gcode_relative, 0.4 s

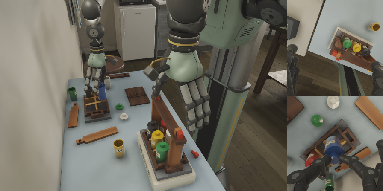R 480 -238 180, 5 4 -100, 77 63 6, 11, tips 0 -15 144, 23 79 145, 0 14 146, -23 84 143. L 456 264 364, 0 0 -100, 9 -100 0, 126, tips 0 76 145, 23 -74 147, 0 -74 147, -23 -74 147. Base. Camera 717 552 657, -42 -71 -57, -86 51 0

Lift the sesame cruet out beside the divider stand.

T1 G91 G1 X-72.5 Y-52.3 Z6.0 A0.0 B0.0 C0.0 S0.5
T2 G91 G1 X-0.5 Y-0.2 Z0.2
